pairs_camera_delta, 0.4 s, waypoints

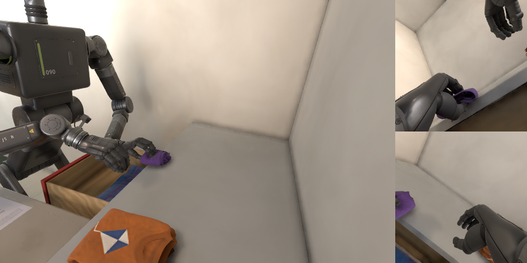R -258 116 710, 36 84 41, 93 -26 -27, 28, tips 15 25 124, 21 68 125, 4 68 125, -12 69 121, -28 71 109. L -208 110 924, 82 57 -6, -48 75 46, 14, tips 16 -35 123, 21 -64 125, 4 -66 125, -13 -63 122, -27 -62 109. Base. Camera 1304, 9 -91 -40

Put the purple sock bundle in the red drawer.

R: position x=+1 y=+0 z=+0 rotation rx=+0.0 ry=+0.0 rz=+0.1 grip=-1 thumb thumb_x=+0 thumb_y=+0 thumb_z=+0 index index_x=+0 index_y=+0 index_z=+0 middle middle_x=+0 middle_y=+0 middle_z=+0 ring ring_x=+0 ring_y=+0 ring_z=+0 little little_x=+0 little_y=+1 little_z=+0 | L: position x=-3 y=-16 z=-6 rotation rx=+0.0 ry=-0.2 rz=+0.4 grip=-14 thumb thumb_x=+0 thumb_y=-9 thumb_z=-3 index index_x=+0 index_y=+6 index_z=-1 middle middle_x=+0 middle_y=+4 middle_z=-1 ring ring_x=+0 ring_y=+3 ring_z=-1 little little_x=+0 little_y=+0 little_z=+0 | base forward=+0 left=+0 turn_left=+0.0
